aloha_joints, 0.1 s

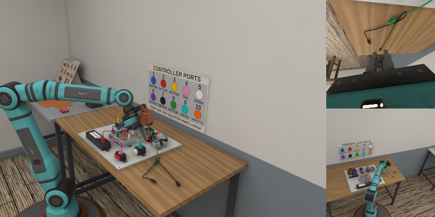R joints 48 -22 117 -20 59 40, 327 -395 167, 8 -53 -84, 99 15 0, 19. Base. Camera -463 -1189 725, 72 61 -33, 66 -75 3
[0.839, -0.381, 2.039, -0.352, 1.024, 0.694, 0.17, 0.000, 0.000, 0.000]

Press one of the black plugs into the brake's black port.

[0.953, -0.387, 2.137, -0.412, 0.849, 0.708, 0.17, 0.000, 0.000, 0.000]
